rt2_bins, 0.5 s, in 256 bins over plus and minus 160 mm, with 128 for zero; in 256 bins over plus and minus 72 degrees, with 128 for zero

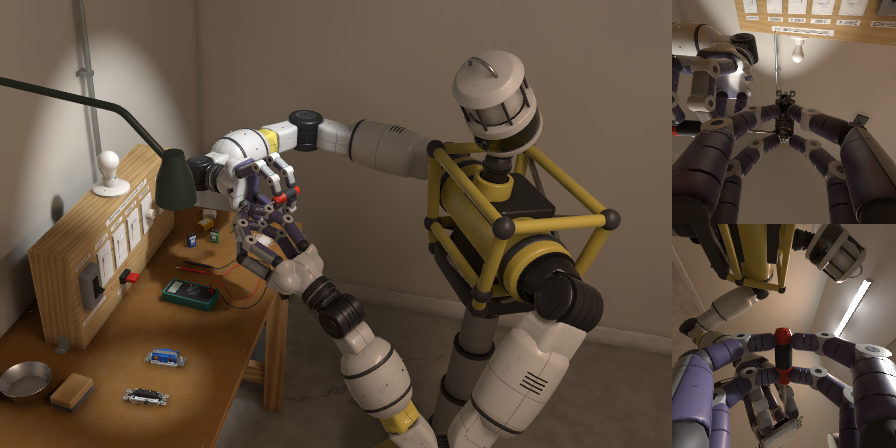R 594 -131 1287, -63 76 17, 9 -14 99, 18, tips 30 -23 209, 29 21 209, -29 18 209, -29 -19 209. L 718 -36 1273, 56 -74 37, 80 60 0, 11, tips 30 18 232, 29 -19 234, -29 -19 235, -29 21 234. Camera 936 1361 2171, -26 -81 -53, -96 26 8

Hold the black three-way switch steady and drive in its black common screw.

0 129 127 130 153 147 131 251 128 128 128 128 128 128 128 128 128 128 128 128 128 128 128 128 128 128 255 128 128 128 128 128 128 128 128 128 128 128 128
